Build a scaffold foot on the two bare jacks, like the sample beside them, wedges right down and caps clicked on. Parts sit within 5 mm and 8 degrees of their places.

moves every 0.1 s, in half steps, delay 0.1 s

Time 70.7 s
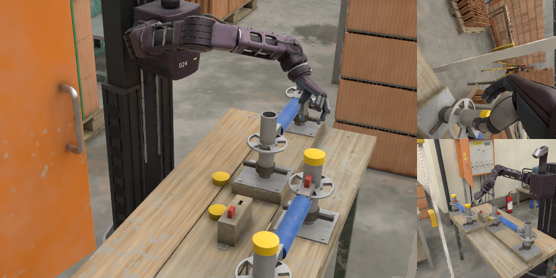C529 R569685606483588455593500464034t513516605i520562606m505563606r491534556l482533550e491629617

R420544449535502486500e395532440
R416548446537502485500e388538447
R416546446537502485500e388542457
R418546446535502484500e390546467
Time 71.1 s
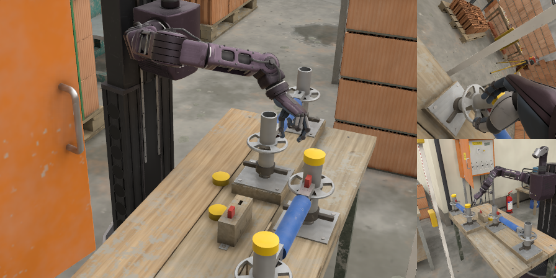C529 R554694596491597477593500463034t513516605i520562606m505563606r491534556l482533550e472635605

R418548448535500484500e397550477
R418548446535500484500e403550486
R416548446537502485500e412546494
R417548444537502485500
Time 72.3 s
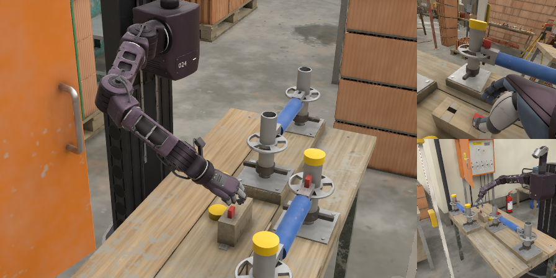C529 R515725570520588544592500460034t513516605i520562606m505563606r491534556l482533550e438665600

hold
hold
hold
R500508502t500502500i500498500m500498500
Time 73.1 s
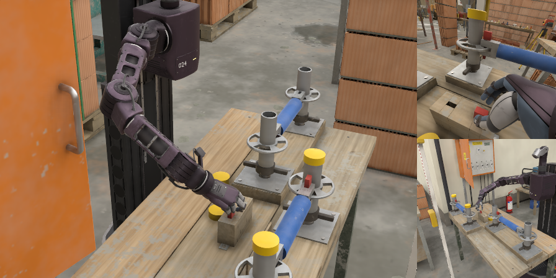C529 R516732570520586546591501459028t513520604i520560605m505560605r492534555l482533550e441668600

R500526502t500503500i500498500m500498500r499500500l500501500
R500514502t500500501m500498500r500500501l500500501
Rt500503500i500499500r500500499l501500500
Rt500499500m500499500r501500500
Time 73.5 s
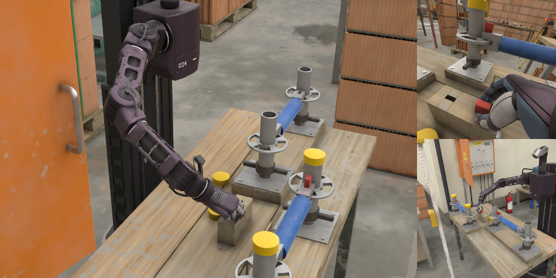C529 R515737570520586546591501459023t513522605i520558605m505558605r491534556l482533550e443672601

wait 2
Rt500505500i500496500m500496500r499500500
Rt500505500
Ri500496500m500495500
Rt500504500i500496500m500495500
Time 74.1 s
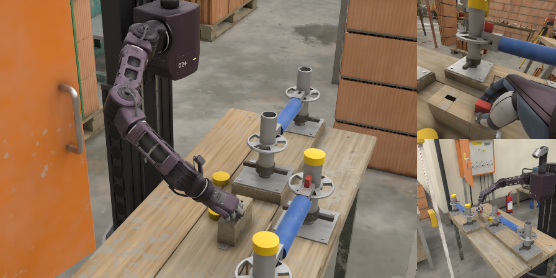C529 R515737570520587546591501459016t513525604i520554605m505554605r492534555l483533550e443672601

Rt500504500i500496500m500495500
Rt500504500i500496500m500495500
Rt500502499i500499500m500499499
Rt500507497i499498499m500498498r500500499l500500499
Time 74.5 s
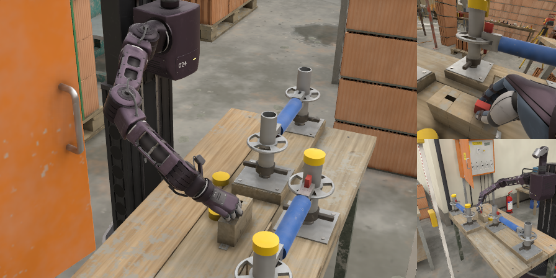C529 R515736570520587546591501459010t513527605i520550606m505550606r491534555l483533550e443672601

Rt501512496i499496498m500496497r500500497l500500498
Rt501512496i499495498m500495498
Rl501500498
Rr500500498l501500498
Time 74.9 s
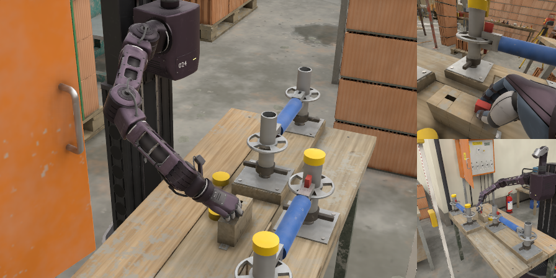C529 R515737570520587546591501459009t513529604i520550605m506550605r491534553l482533548e442672601

Rm499494498r500500498
Rr500500498l500500498
hold
R502496502r500500498l500500498
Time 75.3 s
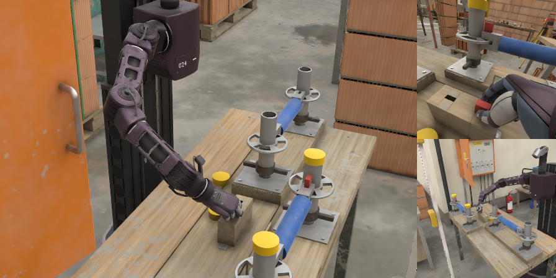C529 R515737570520587546591501459009t513529604i520550605m505550605r492533551l482533546e442672601

R502482502
R499462504
R499432504r500501499l500501499
R499406504
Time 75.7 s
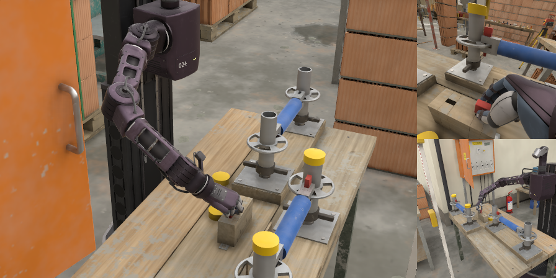C529 R516732570520587546591501459009t513529604i520550605m505550605r492533549l482533544e441670601

R501394504
R507398507
R526420525r500501499l500501499
R548442546
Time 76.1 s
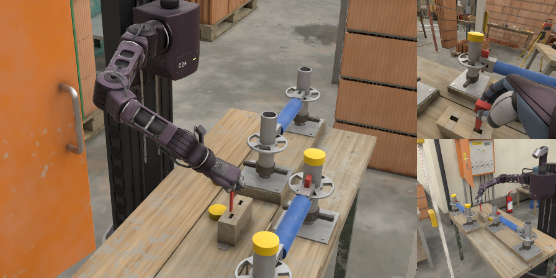C529 R517713571520587546591501459009t513529604i520550605m505550605r492534548l482534544e436662600

R569464566
R583472577
R590478586r500501499
R592478586e552478493
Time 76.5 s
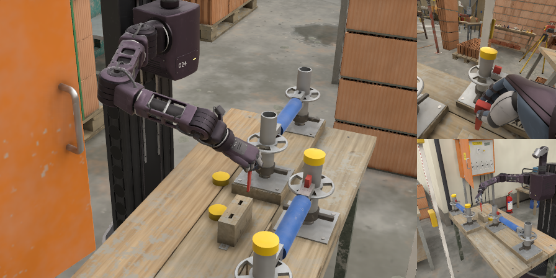C529 R530706584520587546591501459009t513529604i520550605m505550605r492535547l482535543e439658599

R590478584e560476497
R588478583e569474499
R586478585e569476503
R586476587e572470507
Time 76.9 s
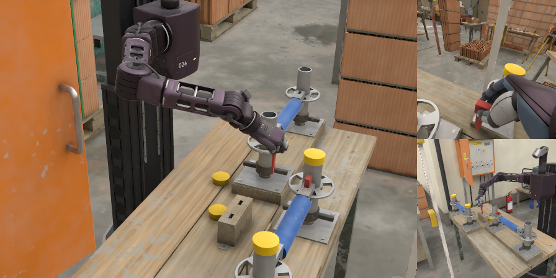C529 R546702599519587546591501459009t513529604i520550605m505550605r492536547l482535543e451653599

R581476590e573468512
R576476595e576466516
R571476601e575464522
R566476606
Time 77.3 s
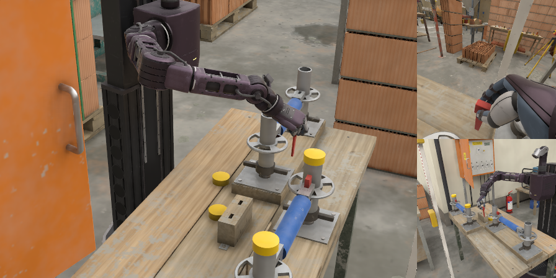C529 R564697619519587546591501460009t513529604i520550605m505550605r492536547l482535543e466647601

R557476608
R549476611
R542476614
R537474617
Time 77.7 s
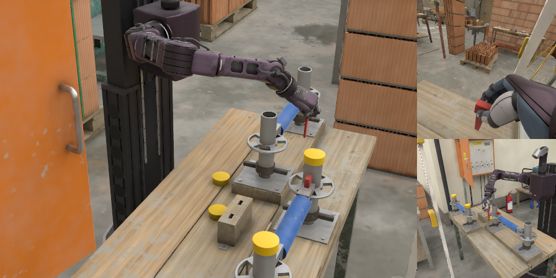C529 R575693640520587546591501460009t513529604i520550605m505550605r492536547l482535543e481641607

R529476619e562478540
R520476622e559478544
R512476622e558480547
R506476623e554484549
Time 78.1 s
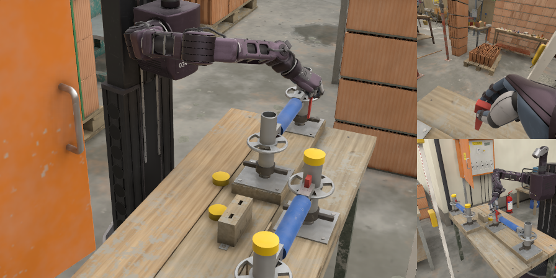C529 R580689664520587546591501459009t513529604i520550605m505550605r492536547l482535543e493637616

R502476622e553480555
R502478622e554482561
R499478626500500498500e555486567
R499478624e552484573
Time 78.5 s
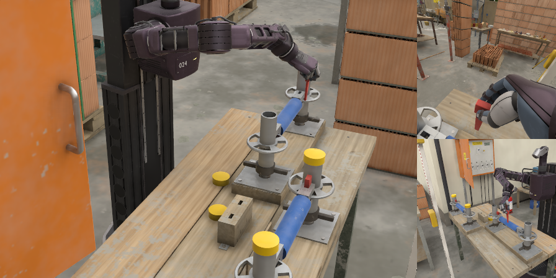C529 R580684688520587546591501459009t513529604i520550605m505550605r492536547l482535543e504633627

R499478618e549488576
R498484608e546512568
R499504581e538538546
R499524551e530556526
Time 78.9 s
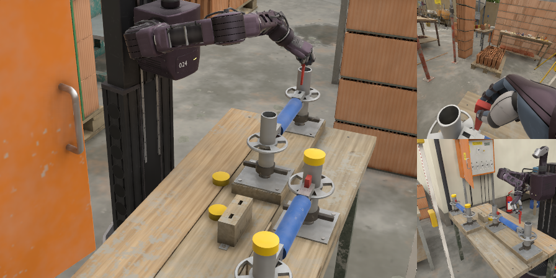C529 R580681711520587546591500459009t513529604i520550605m505550605r492536547l482535543e513632641

R500536522e521562510
R499536506e512558500
R500524500e505540495
R498510500e501516496
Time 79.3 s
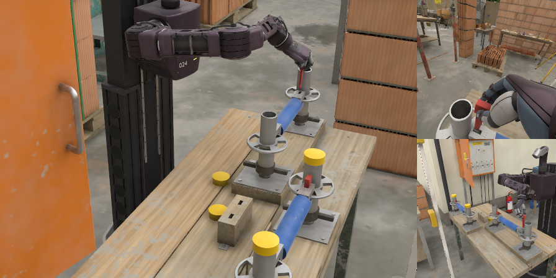C529 R580688715520586546591500459009t513529604i520550605m505550605r492536547l482535543e518643644

hold
R498500502
hold
R498500502498500500500
R498506502494500497500t501510497m500494496e503508505
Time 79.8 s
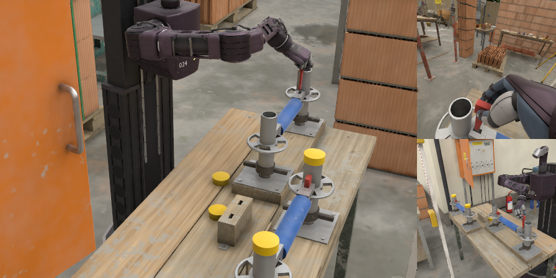C529 R580688715521586546591500459009t513529604i520550605m505550605r492536547l482535543e518645644

R497510504e504520503
R497512504e502528498
R498512502498500500500e504524503
R498512502
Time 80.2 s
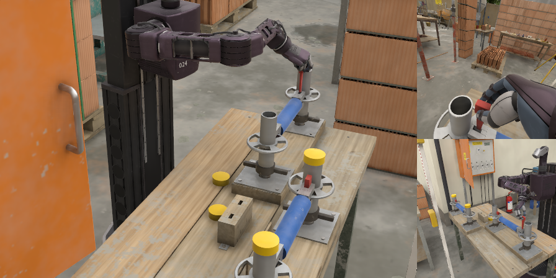C529 R580690715522587544591498459009t513529604i520550605m505550604r492536547l482535543e519648644

R498510502
R500510502
R500510502
hold
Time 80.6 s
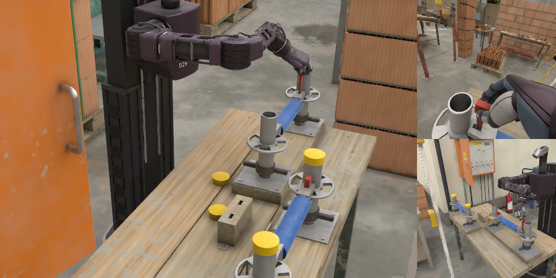C529 R580693715522587543591498459009t513529604i520550605m505550604r492536547l482535543e519651644

hold
hold
R498512502
R498526500
R498544502
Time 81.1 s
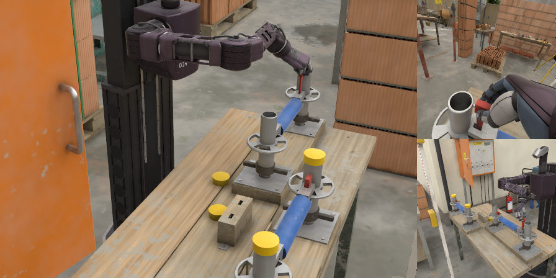C529 R580694715522587543591497459009t513529604i520550605m505550604r492536547l482535543e519652644

R498554502m499495498e496564497
R498554502e496574501
R498546500e492572501
R500534500500502498500e494544501
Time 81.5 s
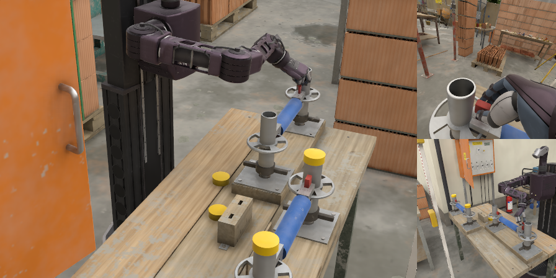C529 R579704715522587543591498459009t513529604i520550605m505550604r492536547l482535543e519662644

R500524502e496526501
hold
R498504502
hold
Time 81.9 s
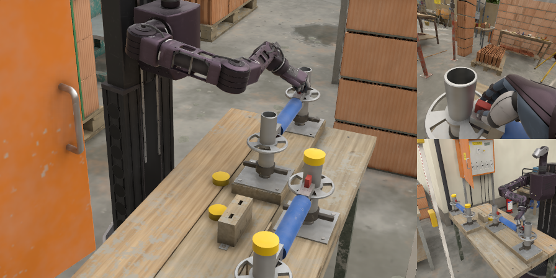C529 R580709715523587544591497459009t513529604i520550605m505550604r492536547l482535543e518669645

hold
hold
R500500502t501505499i499497499m500497499
R500498502t499500500i500499500m500499500
Rt500498500i500502500m500502500
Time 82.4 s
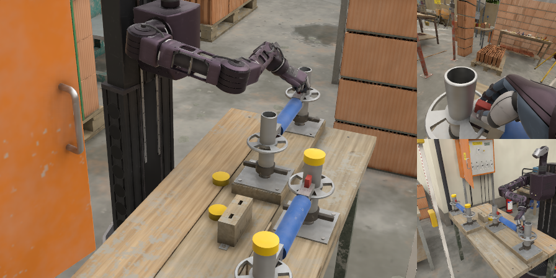C529 R579709715523587544591497459009t513528604i520550605m505550604r492536547l482535543e518669645

R500498502t500496500i500504500m500504500
R500496502t500490500i500511500m500511500r500500501l500500501
R500494502t500478500i500522500m500522500r500497503l501498503
R500484502t500471500i500528500m500528500r500498505l500499503
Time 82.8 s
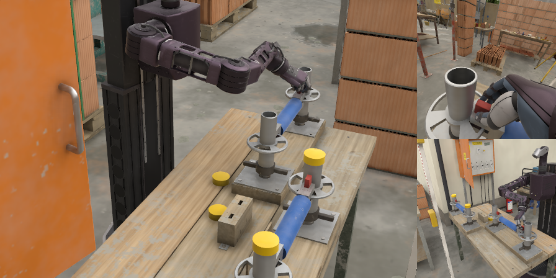C529 R579709715523587544591497459019t513523604i520555605m505555605r492536547l481535543e518669645

R498470502t500478500r500499503l501498503
R498446500496496499500r500500502l500499504
R498428500494492499500r500501503
R497416495491486496500e502428490
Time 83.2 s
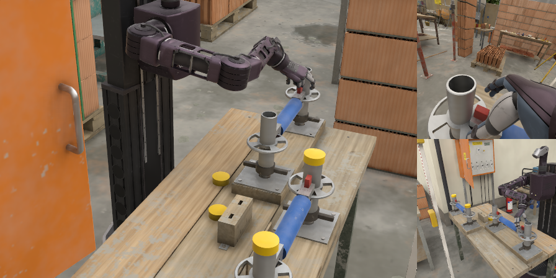C529 R579703715522587543591497459074t513496605i520583605m505582605r492534551l482533547e518665644

R490416486487482495500r500500503l501500501
R473430460483478495500l501500501e474410454
R455450437481476494500e454428430
R443470414481476494500e437454413
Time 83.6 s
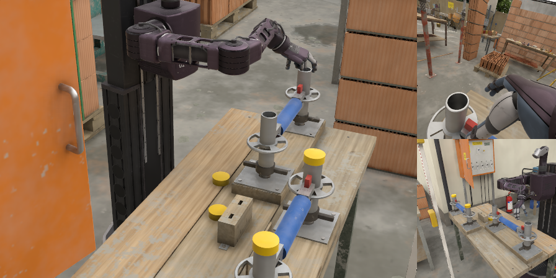C529 R577688711520590538595491471075t513495605i520583605m505583605r492534555l482532549e517651640

R438486407483476495500
R437498403483476495500
R436502405483478495500
R434500404483478495500
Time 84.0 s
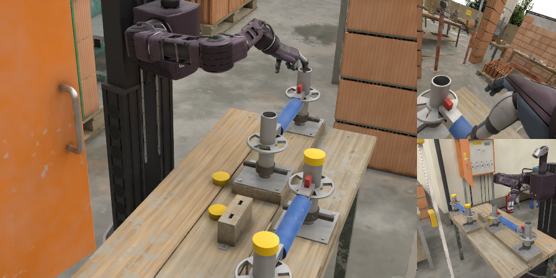C529 R566684693519594530598484488075t513495605i520583605m505583605r492534555l482532550e503645622

R434500404483478495500
R436500407484478497500
R438500407482478497500
R438498405483478495500
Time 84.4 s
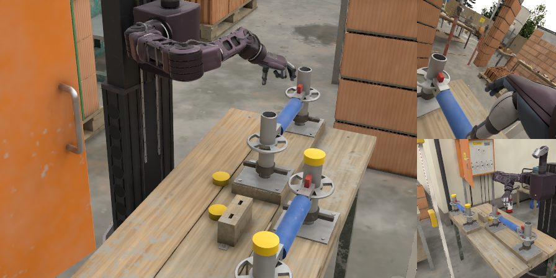C529 R553684673519596522598479505075t513495605i520583605m505583605r492534555l482532550e482645607

R436500405483478495500
R436500407483478495500e375492481
R436500407482478497500
R438500407483478495500
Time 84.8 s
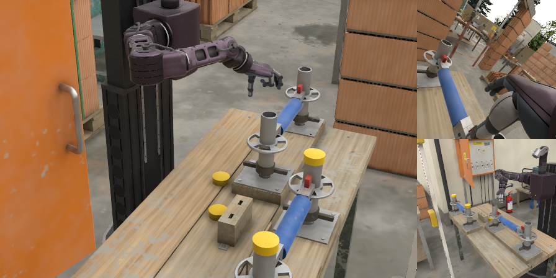C529 R541684653521597514595477522075t513495605i520583605m505583605r492534555l482532550e457644600

R438500405483478495500
R438500405483478495500
R436500405480478496500
R436506407480476496500
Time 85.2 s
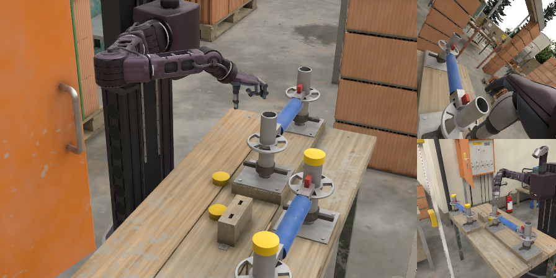C529 R528684633523597506589476538075t513495605i520583605m505583605r492534555l482532550e435646600

R438512409481476494500
R439524409479474494500
R443538414477472494500
R449560423477470494500
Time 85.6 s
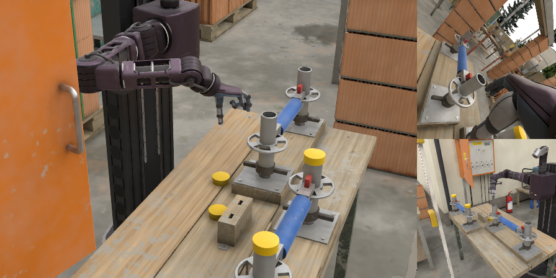C529 R516686614527596498581479555075t513495605i520583605m505583605r492534555l482532550e421651604

R455580435477468494500
R468596453477470494500
R477608469477472494500
R488614486479474494500
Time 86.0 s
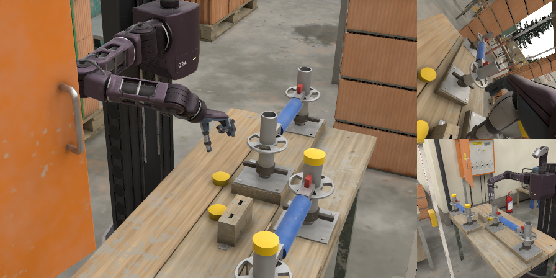C529 R507701600533594490567484573075t513495605i520583605m505583605r492534555l482532550e417655605

R495616495479476494500e522520490
R500616502481478494500e533522488
R500616502481478494500
R499608504485480495500
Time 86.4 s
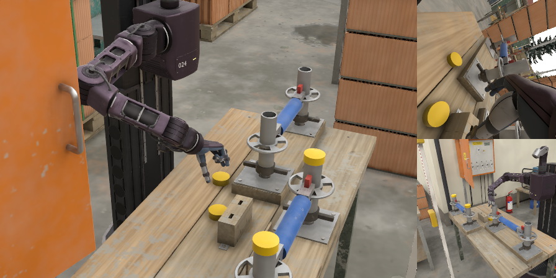C529 R506724597540590483553492584075t513495605i520583605m505583605r492534555l482532550e421660604

R499596504485482495500
R499572504489488496500
R500546502494492499500
R500522502
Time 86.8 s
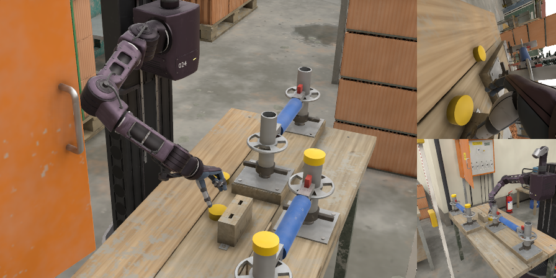C529 R506743598545587480542499591075t513495605i520583605m505583605r492534555l482532550e427667603

R502508502498498500500
hold
hold
hold
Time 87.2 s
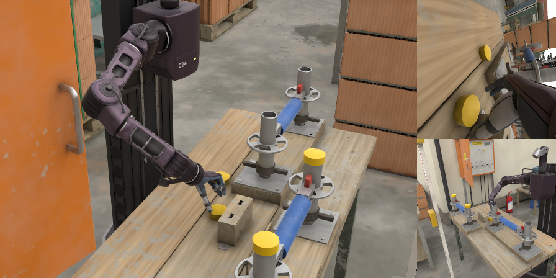C529 R506747598546587480541500591075t513495605i520583605m505583605r492534555l482532550e429669603

hold
hold
hold
R502498500
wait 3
R502508500t500504500i500495500m501496501
R504518501
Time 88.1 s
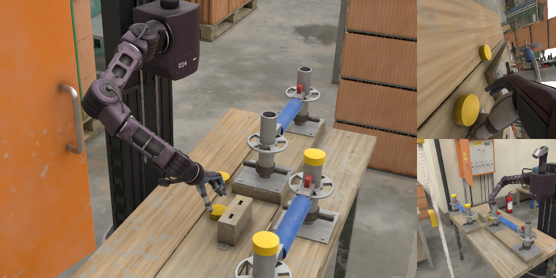C529 R506746597546587480541500591075t513495605i520583605m505583605r492534555l482532550e429669603

R506528501t500504500i500497500
R506534499i500499500m500498500
R504532501t500507501i500496501m500496500r500500499l500501499
R500526502t500501500i500499500m500499499r499500500l500501500
